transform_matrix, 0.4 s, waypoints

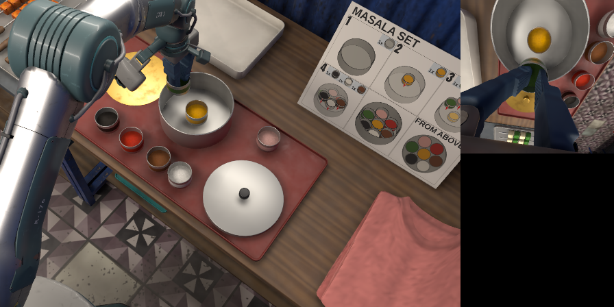R 703 33 125, 0 0 -100, -96 29 0, 12. Base. Camera 109 -280 1050, 45 11 -89, 38 -92 7
matrix: -0.290 -0.957 -0.002 0.703 -0.957 0.290 -0.002 0.033 0.003 0.002 -1.000 0.125; gripper: 0.012
base: 0.000 0.000 0.000

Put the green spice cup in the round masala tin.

matrix: -0.290 -0.957 -0.002 0.702 -0.957 0.290 -0.002 0.034 0.003 0.002 -1.000 0.125; gripper: 0.015
